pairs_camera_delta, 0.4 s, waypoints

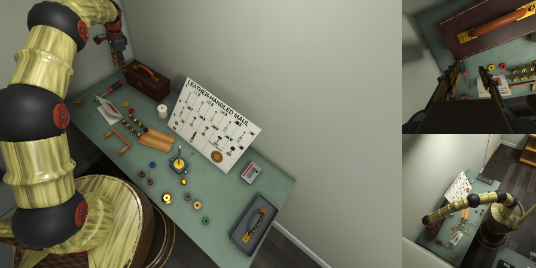R -431 -363 974, -20 52 83, 61 73 -31, 52. Base. Camera 886, 12 -49 -87

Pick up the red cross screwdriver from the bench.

position x=-80 y=+39 z=+73 rotation rx=-2.2 ry=-9.8 rz=-11.8
